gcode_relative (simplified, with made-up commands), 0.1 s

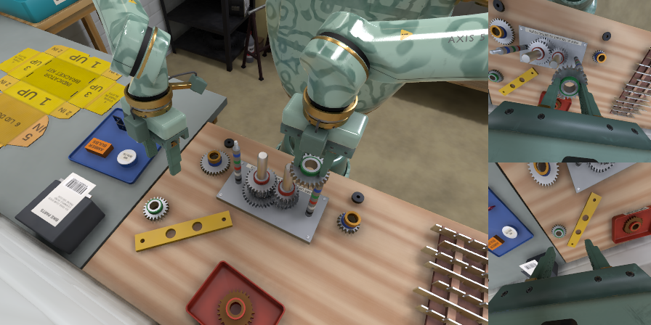R 525 -180 195, 16 0 -99, 18 98 3, 57. L 421 71 220, 0 1 -100, -1 100 1, 36. Base. Camera 726 120 625, -50 -30 -81, -49 87 -2

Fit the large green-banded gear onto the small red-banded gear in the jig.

T1 G91 G1 X10.8 Y-13.5 Z-12.3 A-0.1 B1.6 C-1.3 S57.0
T2 G91 G1 X-5.4 Y-11.8 Z-0.5 A0.0 B0.0 C0.0 S25.8
